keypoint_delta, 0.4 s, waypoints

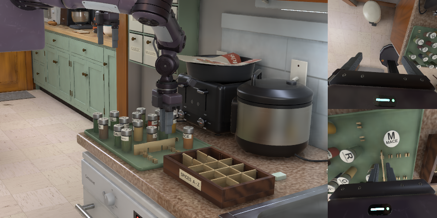R 13 452 1477, 0 100 0, 51 0 -86, 19. L -217 235 1911, 0 100 0, 55 0 -83, 110. Base. Camera 527, 0 25 97, 100 -1 0

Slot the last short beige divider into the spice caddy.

R499539499502500500502500500 L500500500 B500500500
